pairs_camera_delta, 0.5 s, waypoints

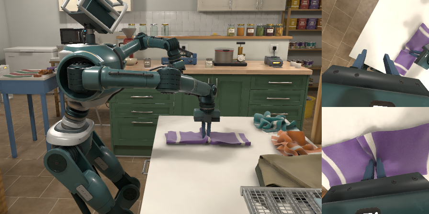R 202 129 1317, 0 96 27, 100 1 -4, 9. L 106 -119 1522, 25 93 26, 28 18 -94, 49. Base. Camera 1312, 0 -96 -28

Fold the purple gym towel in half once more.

R: position x=+0 y=-15 z=-5 rotation rx=+0.0 ry=-0.1 rz=+0.4 grip=-4 | L: position x=+0 y=+0 z=+0 | base forward=+0 left=+0 turn_left=+0.0
